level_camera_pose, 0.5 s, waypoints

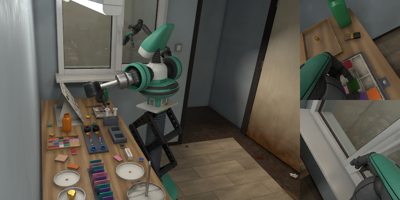R -155 411 2343, 0 100 0, -77 0 64, 96, tips 15 -12 123, 21 106 124, 4 106 125, -13 107 122, -28 104 102. L -303 868 2036, 31 94 -11, 36 -22 -91, 14, tips 16 -26 124, 15 -63 126, 7 -45 62, -10 -43 56, -22 -42 51. Base. Camera 933, 3 36 93, 100 -9 0
R461603836500600500423500564096t500500500i500500500m500500500r500500500l500500500 L424717759531594489536478409014t500500500i500500500m500500500r500500500l500500500 B500500500

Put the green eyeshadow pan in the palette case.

R461603835500600500423500563096 L425720760531594490536478409000t501488497i502512496l501501501 B500500499
